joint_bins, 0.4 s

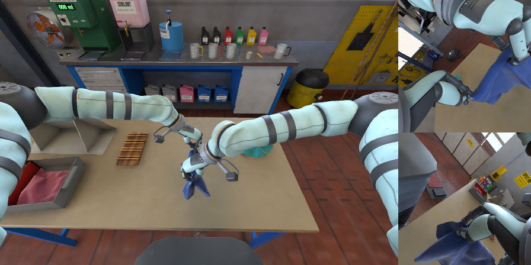R joints 84 44 -89 120 92 -43 14, 317 20 1049, 0 0 -100, -3 100 0, 0, tips 14 35 104, 17 48 105, 1 45 104. L joints 88 46 -94 97 126 -42 -25, 439 22 1050, 0 0 -100, -3 100 0, 0, tips 12 -44 101, 19 -45 106, 4 -34 99. Torso joints 372. Base. Head 0 45. Camera 87 0 1504, 69 0 -72, 0 -100 0

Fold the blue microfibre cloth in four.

129 132 129 129 134 128 122 0 128 128 128 128 128 128 128 128 128 130 127 128 127 127 128 131 0 128 128 128 128 128 128 128 128 128 128 128 128 128 128 128
